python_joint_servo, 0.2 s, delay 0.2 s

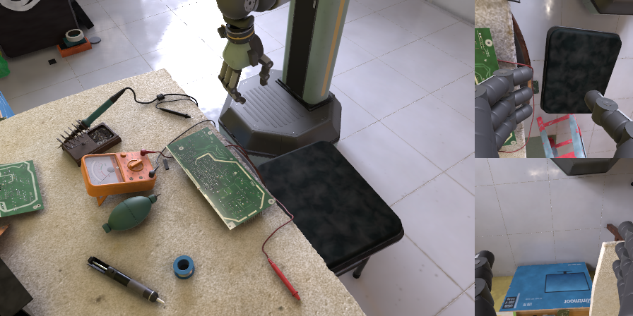R joints 93 44 -120 131 -67 -16 83, 351 -201 266, 0 0 -100, 0 100 0, 126, tips 0 -75 145, 23 74 147, 0 74 147, -23 74 147. L joints 4 5 14 98 3 -110 -21, 437 368 163, -14 2 -99, -99 6 14, 56, tips 0 43 145, 23 -31 147, 0 -31 147, -23 -31 147. Torso joints 775. Camera 854 975 752, -35 -55 -76, -84 54 0
right.servo_j([1.629, 0.774, -2.095, 2.290, -1.167, -0.280, 1.448])
right.gripper.move(0.126)
right.move_thumb(0.000, -0.075, 0.145)
right.move_index(0.023, 0.074, 0.147)
right.move_middle(0.000, 0.074, 0.147)
right.move_ring(-0.023, 0.074, 0.147)
left.servo_j([0.064, 0.088, 0.250, 1.705, 0.052, -1.918, -0.369])
left.gripper.move(0.056)
left.move_thumb(0.000, 0.043, 0.145)
left.move_index(0.023, -0.031, 0.147)
left.move_middle(0.000, -0.031, 0.147)
left.move_ring(-0.023, -0.031, 0.147)
torso.move(0.775)

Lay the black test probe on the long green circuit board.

right.servo_j([1.630, 0.771, -2.095, 2.290, -1.170, -0.279, 1.452])
left.servo_j([0.066, 0.101, 0.117, 1.661, -0.145, -1.870, -0.599])
left.gripper.move(0.036)
left.move_thumb(0.000, 0.029, 0.143)
left.move_index(0.023, -0.023, 0.146)
left.move_middle(0.000, -0.023, 0.146)
left.move_ring(-0.023, -0.023, 0.146)
